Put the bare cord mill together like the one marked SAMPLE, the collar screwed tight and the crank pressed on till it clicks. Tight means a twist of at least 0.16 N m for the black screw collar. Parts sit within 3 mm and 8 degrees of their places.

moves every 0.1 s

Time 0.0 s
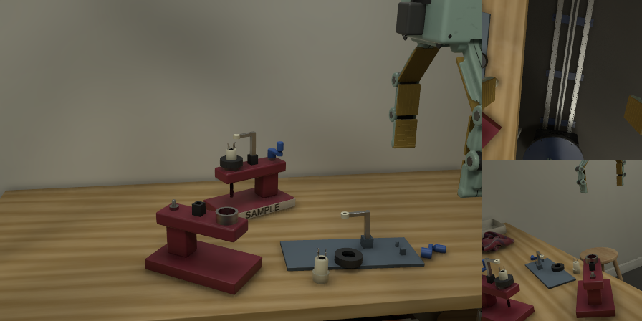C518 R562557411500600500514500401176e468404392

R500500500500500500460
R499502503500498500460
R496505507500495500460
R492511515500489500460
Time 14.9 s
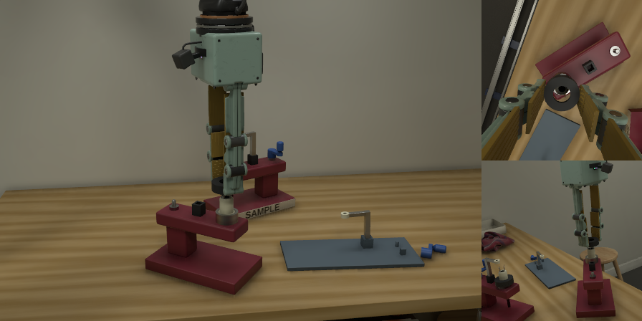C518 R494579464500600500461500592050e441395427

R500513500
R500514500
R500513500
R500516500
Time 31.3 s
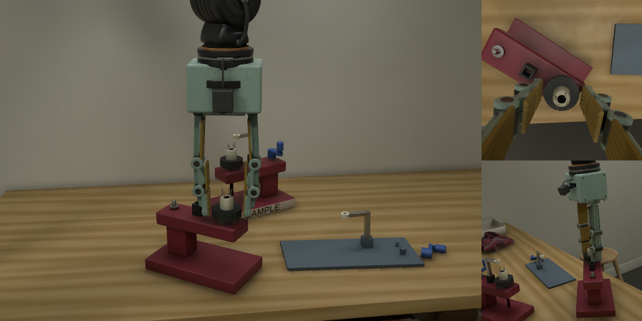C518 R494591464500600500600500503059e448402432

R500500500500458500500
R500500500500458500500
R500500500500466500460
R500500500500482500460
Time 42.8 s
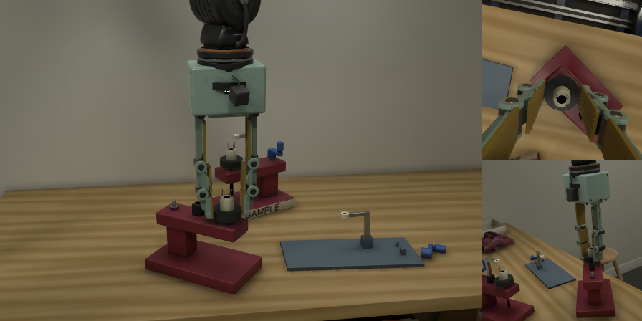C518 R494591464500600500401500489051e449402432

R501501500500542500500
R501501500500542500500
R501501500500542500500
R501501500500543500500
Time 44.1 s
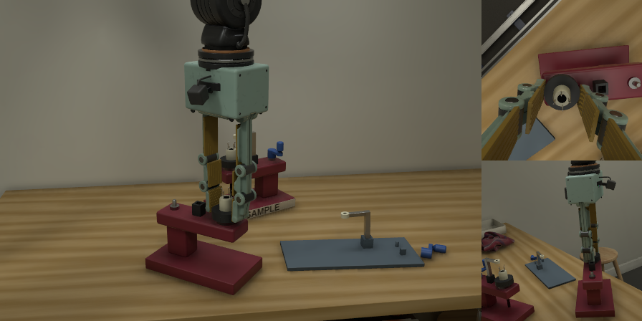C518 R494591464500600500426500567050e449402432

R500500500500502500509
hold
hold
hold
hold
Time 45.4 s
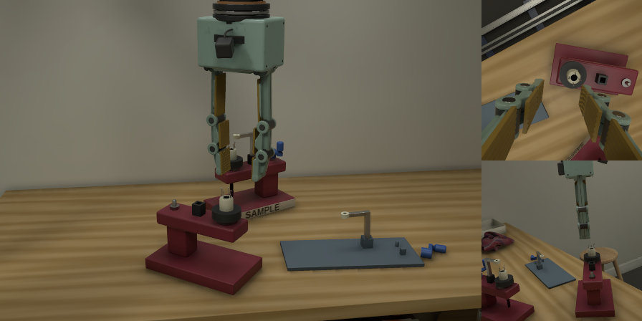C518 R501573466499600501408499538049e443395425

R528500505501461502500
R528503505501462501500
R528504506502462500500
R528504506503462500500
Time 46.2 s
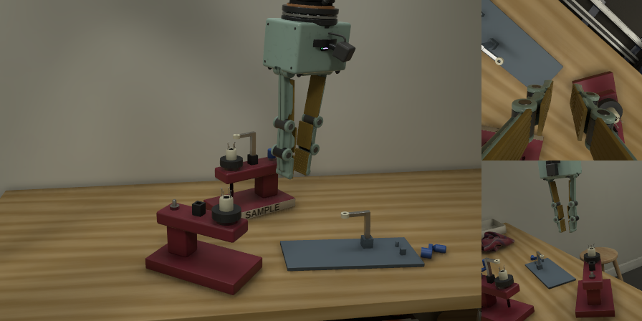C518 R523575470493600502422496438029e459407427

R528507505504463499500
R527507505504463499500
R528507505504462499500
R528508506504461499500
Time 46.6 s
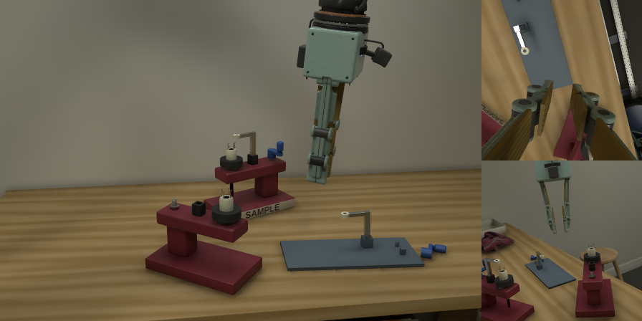C518 R535578472492600502467499406029e467415428

R529508505504460499500
R530509506505460499500
R529509506505461499500
R529509506505461499500
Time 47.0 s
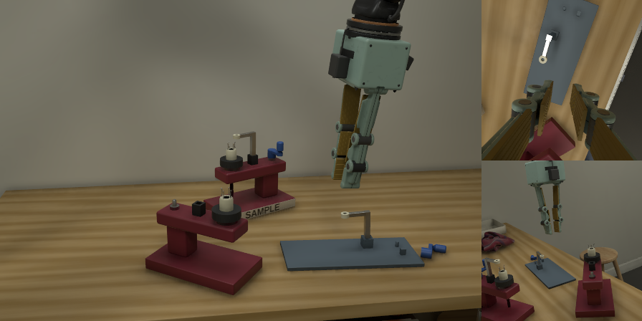C518 R548581475489599503525506403029e475425430

R529510506506460499500
R530510506506460499500
R530510505506461498500
R529511506506461498500
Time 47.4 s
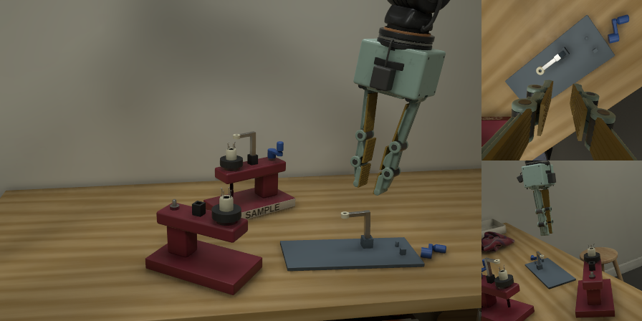C518 R561585478487599504579513440029e484437431

R529511505507461498500
R530512506507461498500
R529512505507461498500
R529513506507460498500
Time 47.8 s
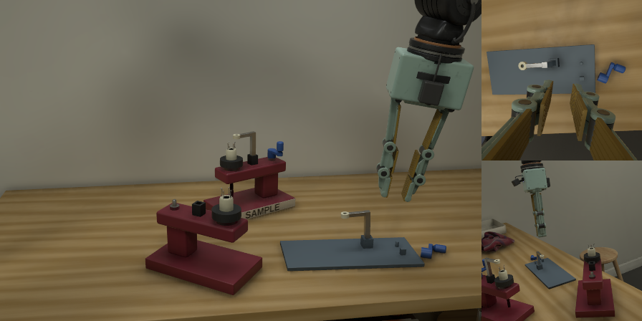C518 R572589480485599505598516487029e492451432

R529514506507461498500
R530515506508461498500
R529516506508461498500
R530517506508461498500
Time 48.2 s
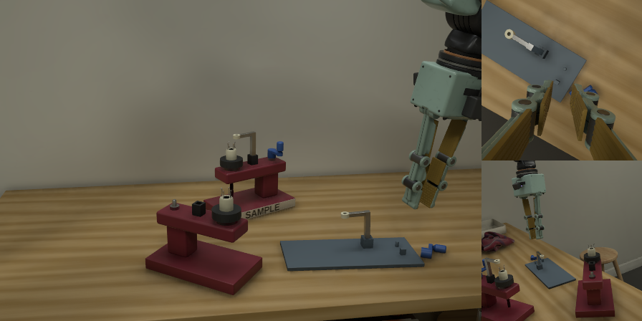C518 R586595483482598505585513552029e501469433

R529519506508463498500
R527522505508465498500
R523523505508470498500
R518523505506477498500
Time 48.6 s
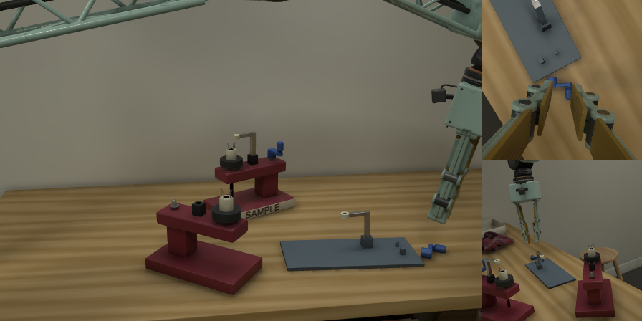C518 R597603485480598506548504588029e508495434

R512520503504485498500
R506516502502492498500
R503510501501497499500
hold
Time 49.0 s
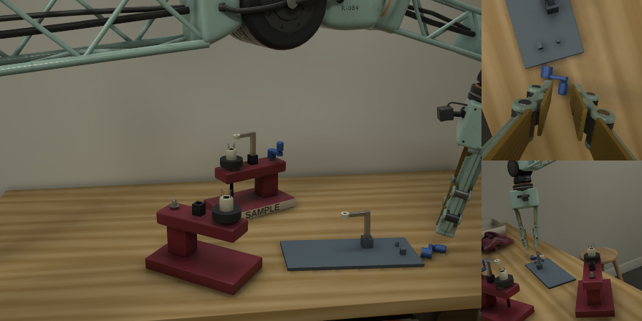C518 R600610486481598506533500594029e510507434

hold
hold
hold
R500505500
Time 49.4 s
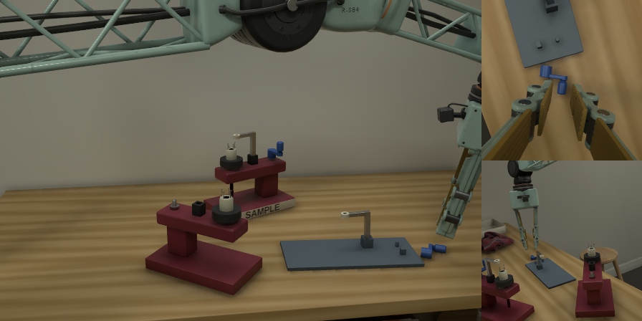C518 R600610486481598507534500594029e510507434

R500509500
R500515500
R500516500501500500500
R500516500
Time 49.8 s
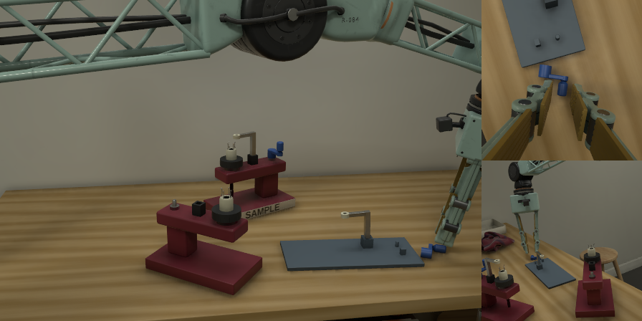C518 R600616486481598507534500594029e510510434

R500513500
R500511501
R500508500
R501504500
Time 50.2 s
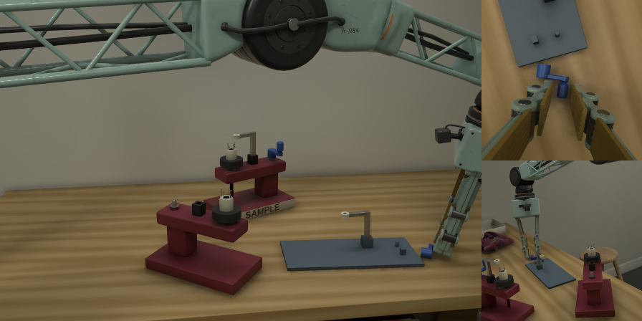C518 R600620486481598507534500594029e510513434

hold
hold
R500500500500500500471
hold
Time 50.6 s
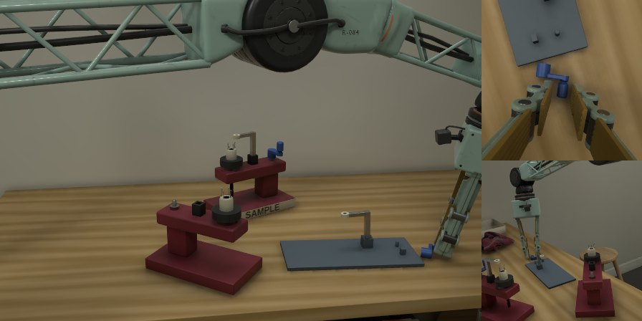C518 R600621486481598507534499594028e510514434

hold
hold
hold
hold
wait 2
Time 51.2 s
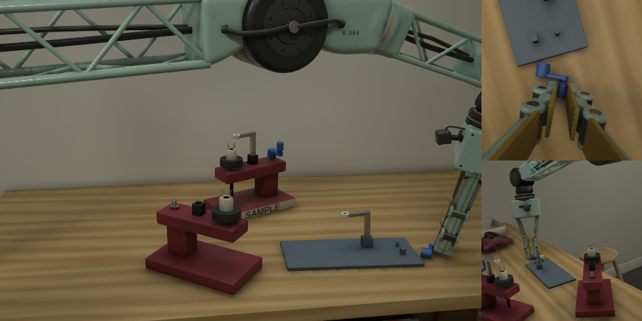C518 R600621486481598507534499594014e510514434

R500494500
R499485500500501500500
R493472499500505501500
R487465499501511502500
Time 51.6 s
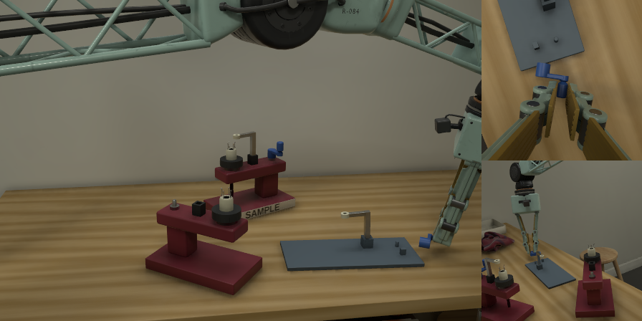C518 R599614486480598509539500592014e510506434

R479463498502517504500
R472467496502522506500
R466470496502526508500
R459470495502532511500
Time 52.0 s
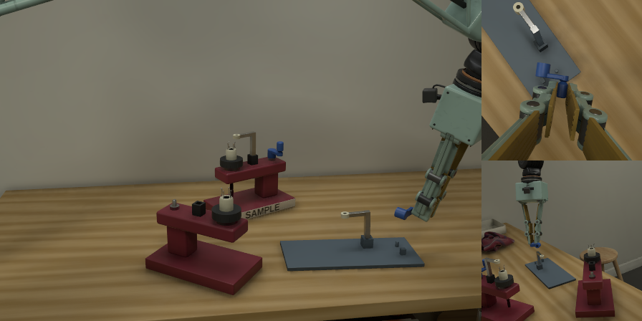C518 R586600484478596519568501573014e505476429

R453471495502537514500
R450475495502539516500
R450478495502538519500
R451481494501537521500
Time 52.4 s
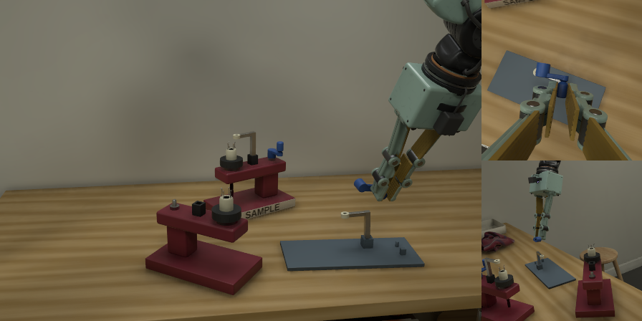C518 R568591482475591533594514532014e497449420

R451482495501536523500
R450484495501535525500
R450485495500534526500
R450487495500532528500
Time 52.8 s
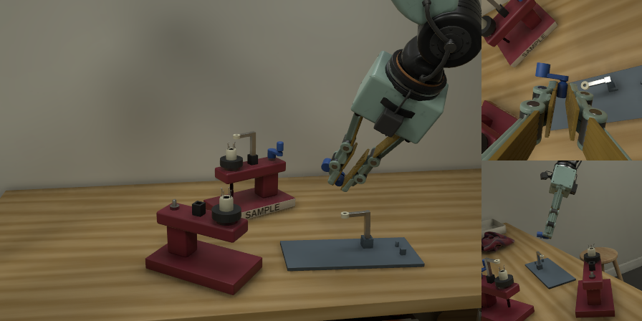C518 R544584479470581551585547476014e490434412

R450487495499531529500
R452488495499530530500
R451488495499529531500
R451490495498527533500
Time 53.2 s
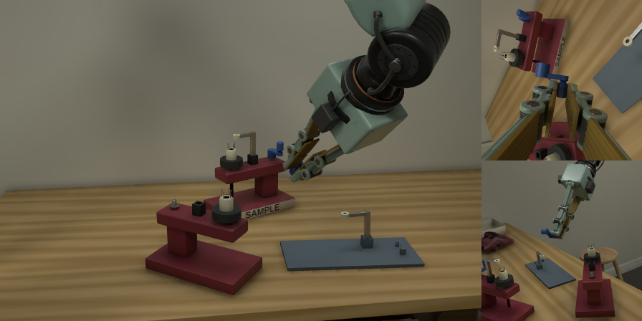C518 R524579477466569564541572444014e486426405

R450490495498526534500
R451490495498524535500
R451491495498523536500
R451492495498521537500
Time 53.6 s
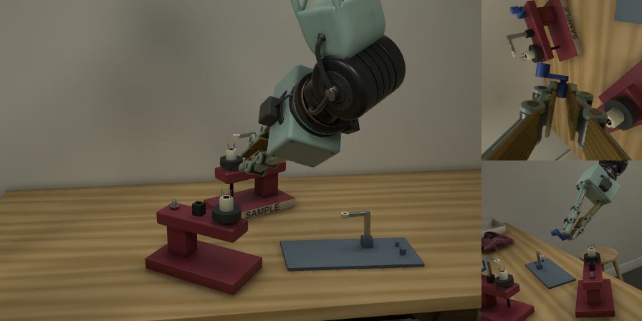C518 R503575475463554575480575436014e484422400

R451493495498520538500
R451494495497518539500
R451496495497516540500
R452499495497514540500
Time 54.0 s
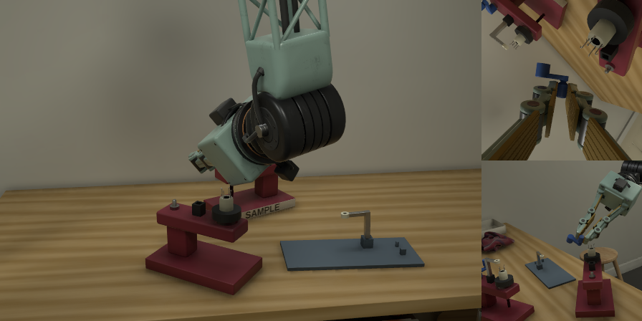C518 R482573472461538584429545446014e487425396

R454503495497512539500
R459507495497509535500
R466513496498506529500
R478521498499503519500
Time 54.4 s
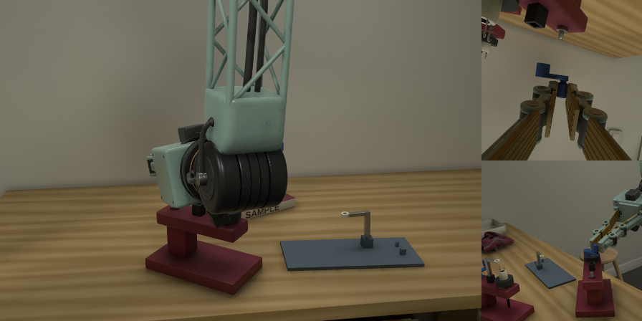C518 R467575470460525588410509457014e496436395

R489525499500501510500
R497521500500499504500
R500513500
R500506500
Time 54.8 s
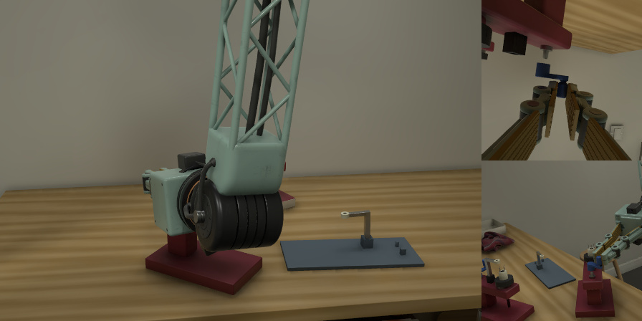C518 R464583470458520588410500457014e503448396

hold
hold
R500502500501499500500
R500504499502498501500
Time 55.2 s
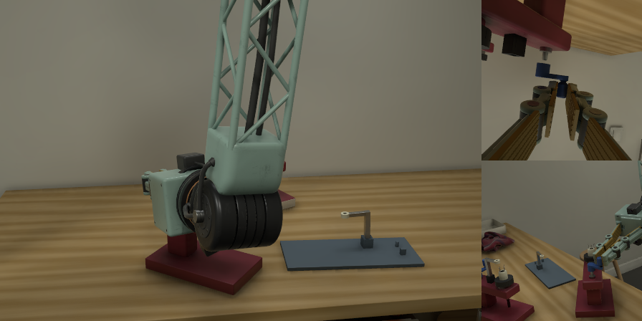C518 R464584470457520588410501456014e503448396

R501505499
R501506499
R500507500500500500500
R500508500
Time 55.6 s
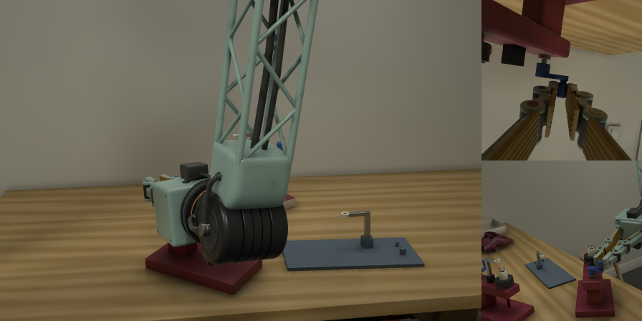C518 R464587469456519588411500455014e505452396

R500506501
hold
R500500500
hold
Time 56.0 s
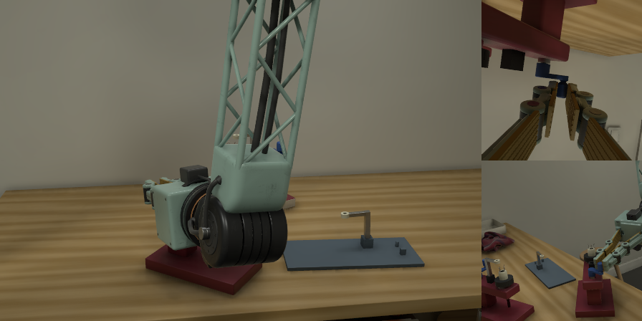C518 R464588470456519588411500455014e505454396

R500500500500500500514
hold
hold
hold
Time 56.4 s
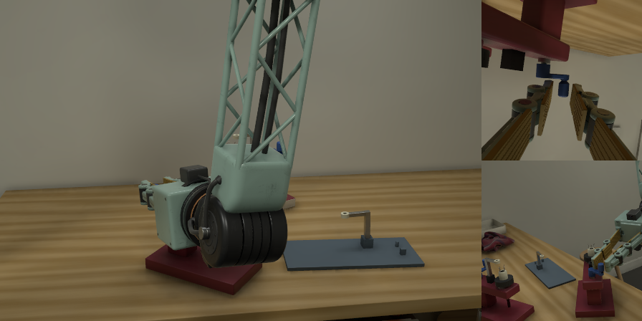C518 R464588470456519588411500455028e505454396

hold
hold
R500493500
R500486500500500499500
R500476501498499495500
